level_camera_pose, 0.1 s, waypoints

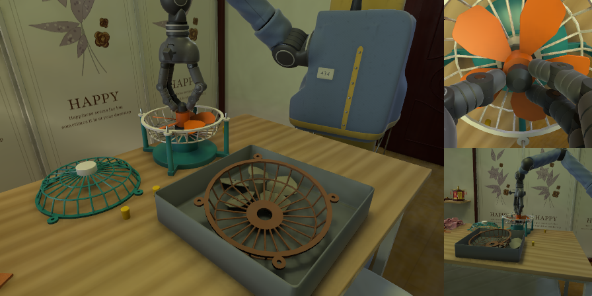R -115 220 776, 0 100 0, -96 0 29, 22, tips 0 -24 177, 15 20 179, -15 20 178. Base. Camera 384, 0 43 90, 100 1 0
R471555444500600500404500529022t500500500i500500500m500500500 B500500500

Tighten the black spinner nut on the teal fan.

R471555444500600500403500525006t500509497i500494497m500495498
